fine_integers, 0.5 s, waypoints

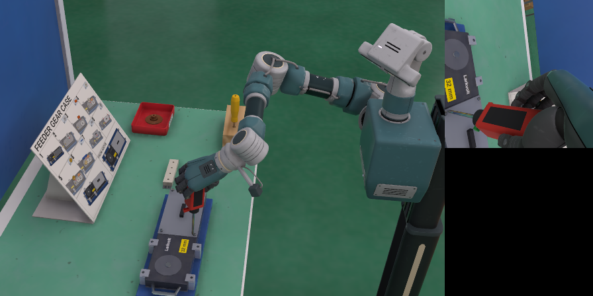R 553 163 230, 26 -46 -85, 84 54 -3, 36, tips 20 17 125, 22 68 126, 4 69 125, -12 69 121, -27 66 109. Base. Camera 400 1291 1236, 6 -79 -60, -99 -10 3
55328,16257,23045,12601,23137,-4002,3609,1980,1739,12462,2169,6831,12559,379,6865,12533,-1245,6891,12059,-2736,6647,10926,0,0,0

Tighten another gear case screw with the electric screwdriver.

55143,16286,23201,12083,23297,-3831,2160,1559,5024,11462,2067,4887,11943,389,5926,12204,-1230,6747,12048,-2512,6558,10880,-3,1,-3
